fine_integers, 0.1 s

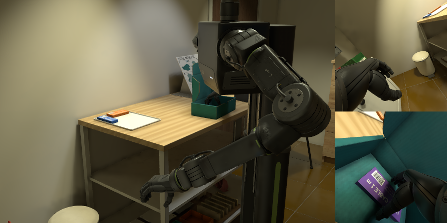R -97 -657 828, -12 -13 -98, 73 -69 0, 80, tips 13 -7 104, 18 86 105, 3 85 105, -10 86 102, -24 85 87. L 339 268 817, 16 -28 -95, -81 51 -29, 44, tips 13 -11 105, 18 -68 105, 3 -68 106, -10 -68 102, -23 -69 92. Base. Camera 436 1153 1339, -14 -95 -27, -99 15 -1
-9684,-65725,82768,28130,12075,-2469,8021,1314,-721,10421,1769,8585,10522,344,8536,10541,-1029,8610,10237,-2364,8501,8717,33928,26759,81678,-14695,27240,-5154,4383,1287,-1121,10466,1760,-6769,10533,342,-6759,10557,-1020,-6813,10180,-2338,-6934,9203,0,0,0

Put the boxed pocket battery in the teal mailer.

-9664,-65641,86152,28129,12088,-2453,8011,1312,-698,10470,1761,8547,10529,351,8469,10538,-1020,8547,10225,-2376,8504,8715,33915,26770,81682,-14698,27245,-5134,4413,1283,-1131,10467,1766,-6789,10531,345,-6777,10561,-1014,-6802,10188,-2331,-6924,9191,3,4,1
